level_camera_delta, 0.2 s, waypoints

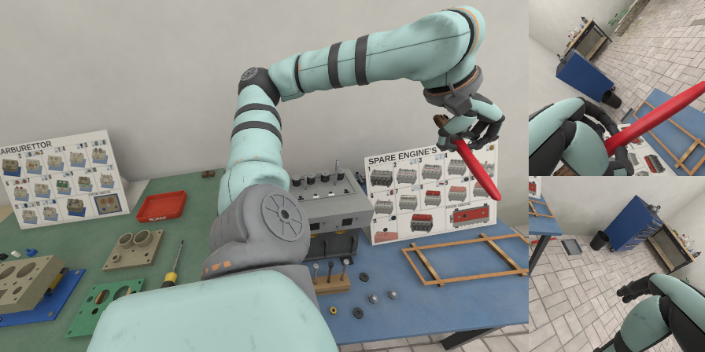R 443 290 -336, 0 100 0, 92 0 39, 81, tips 13 -10 103, 18 89 104, 3 90 105. L 321 248 309, 0 100 1, -100 0 2, 4, tips 13 -27 90, 17 -49 90, 5 -38 52. Base. Head 80 39. Camera 1364, -9 64 77, 99 14 0

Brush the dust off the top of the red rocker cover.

R500499499t500500500i500500500m500500500 L520510530487471491496t505481488i503517489m500500500 B500500499
